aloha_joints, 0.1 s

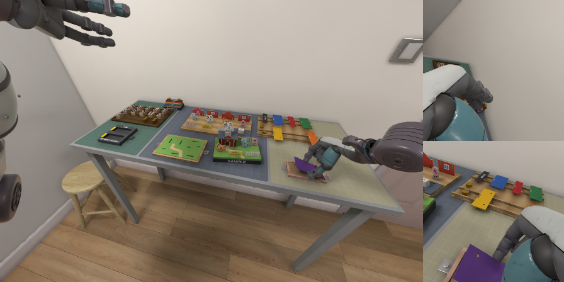R joints 111 76 -83 124 60 -53 68, 684 -287 36, 3 32 -95, 100 -10 -1, 33, tips 21 21 153, 21 94 154, 9 54 87. L joints 87 48 -2 136 48 -104 133, 657 299 446, 76 -62 -21, -54 -77 33, 119, tips 21 14 152, 30 -130 154, 6 -130 154. Torso joints 332. Base. Camera 250 12 454, 78 11 -62, 14 -99 0
[1.512, 0.833, -0.028, 2.369, 0.842, -1.821, 2.314, 1.00, 0.021, 0.014, 0.152, 0.030, -0.130, 0.154, 0.006, -0.130, 0.154, 1.930, 1.328, -1.450, 2.156, 1.054, -0.920, 1.191, 0.28, 0.021, 0.021, 0.153, 0.021, 0.094, 0.154, 0.009, 0.054, 0.087, 0.332, 0.000, 0.000, 0.000]

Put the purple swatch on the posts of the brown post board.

[1.513, 0.833, -0.028, 2.368, 0.843, -1.821, 2.314, 1.00, 0.021, 0.013, 0.152, 0.030, -0.130, 0.154, 0.006, -0.130, 0.154, 1.962, 1.278, -1.448, 2.170, 1.004, -1.074, 1.189, 0.25, 0.022, 0.023, 0.152, 0.022, 0.091, 0.154, 0.009, 0.054, 0.087, 0.332, 0.000, 0.000, 0.000]
